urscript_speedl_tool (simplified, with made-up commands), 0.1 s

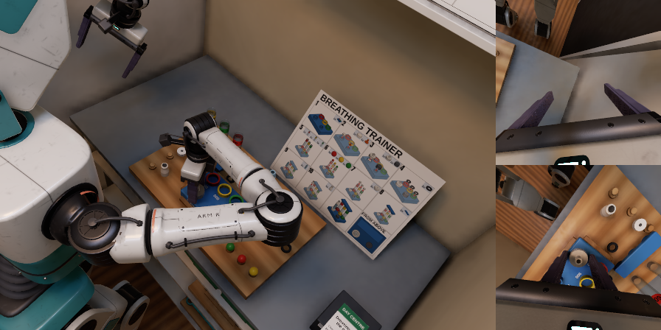R -15 921 612, 0 100 0, 27 0 96, 54. L -301 722 894, -43 89 15, -86 -45 22, 128. Base. Camera 993, 11 78 61, 99 -14 0

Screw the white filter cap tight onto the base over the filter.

right: speedl(in_tool([0.000, 0.000, 0.000, 0.00, 0.00, 0.00]), a=5)
right: rq_move(179)
left: speedl(in_tool([0.000, 0.000, 0.000, 0.00, 0.00, 0.00]), a=5)
left: rq_move(0)
set_base([0.000, 0.000, 0.00])
